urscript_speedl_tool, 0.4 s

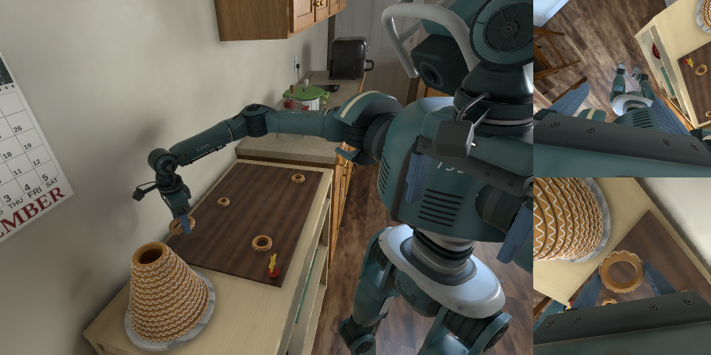R -297 557 672, 1 100 0, -58 0 81, 73. L 210 244 273, 0 100 0, -43 0 90, 110. Base. Camera 715, -4 53 85, 100 7 0

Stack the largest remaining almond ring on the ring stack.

speedl(in_tool([0.106, -0.118, -0.169, 0.00, 0.00, 0.00]), a=5) # right
rq_move(94) # right
speedl(in_tool([0.000, 0.000, 0.000, 0.00, 0.00, 0.00]), a=5) # left
rq_move(0) # left
set_base([0.000, 0.000, 0.000])
